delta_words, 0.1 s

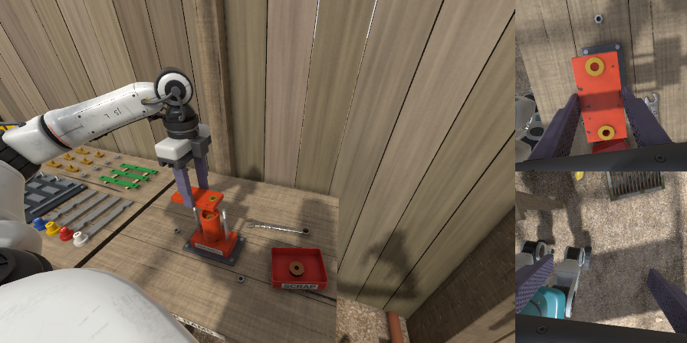R 354 186 -83, 0 100 0, 77 0 -64, 128. L -154 342 403, 0 100 0, 33 0 95, 56. Base. Camera 547, 0 56 83, 100 0 0

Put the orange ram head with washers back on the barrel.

R near 1 tipaway 0 L right 20 down 7 away 1 tipaway 0 close 10 B500500500
